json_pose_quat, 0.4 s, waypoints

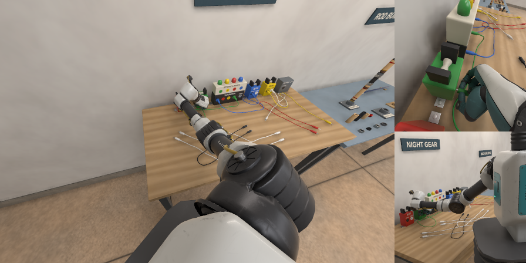R 488 -656 34, 39 -18 -90, -64 -76 -12, 0, tips 13 37 105, 19 56 108, 7 45 63, -10 43 56, -22 42 51. Base. Head -51 49. Camera 50 -68 627, 40 -51 -76, -78 -62 1
{"arm": {"position": [0.488, -0.656, 0.034], "rotation": [0.016, 0.911, -0.346, 0.222], "gripper": 0.000, "thumb": [0.013, 0.037, 0.105], "index": [0.019, 0.056, 0.108], "middle": [0.007, 0.045, 0.063], "ring": [-0.010, 0.043, 0.056], "little": [-0.022, 0.042, 0.051]}, "base": [0.000, 0.000, 0.000], "head": [-0.897, 0.849]}

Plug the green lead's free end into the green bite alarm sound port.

{"arm": {"position": [0.497, -0.660, 0.037], "rotation": [0.020, 0.905, -0.364, 0.220], "thumb": [0.020, 0.058, 0.091], "index": [0.024, 0.034, 0.092], "little": [-0.021, 0.041, 0.051]}}
